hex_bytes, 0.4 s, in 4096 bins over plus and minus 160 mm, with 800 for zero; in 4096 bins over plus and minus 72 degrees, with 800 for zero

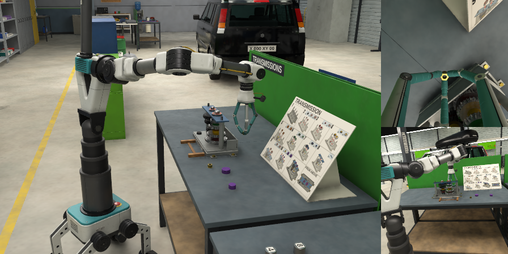R 253 591 1696, 0 100 0, -88 0 -47, 11, tips 0 -12 198, 11 6 199, -10 6 199. Base. Camera 665, 0 32 95, 100 0 0

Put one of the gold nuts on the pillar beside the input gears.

6598785F07FD7F94B6FFF800800800800800800800800800800800800
